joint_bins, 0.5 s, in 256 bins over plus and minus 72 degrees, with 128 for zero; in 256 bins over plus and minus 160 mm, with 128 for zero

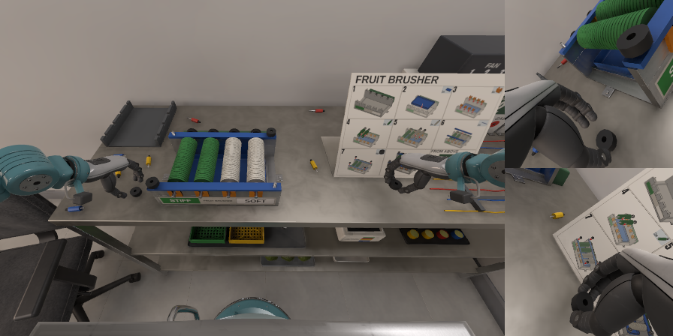R joints 55 87 -68 110 80 -35 2, 446 -406 904, 1 0 -100, 92 39 1, 22, tips 15 27 124, 24 64 125, 6 64 125. L joints 50 82 -63 118 58 -41 27, 445 347 895, 0 0 -100, -94 33 0, 42, tips 15 -18 124, 24 -75 125, 6 -76 126. Torso joints 309. Base. Head 0 52. Camera 143 0 1358, 62 0 -78, 0 -100 0

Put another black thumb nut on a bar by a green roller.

140 110 134 140 143 102 97 19 128 128 128 128 128 128 128 128 128 128 128 128 128 128 128 128 112 128 128 128 128 128 128 128 128 128 128 128 128 128 128 128
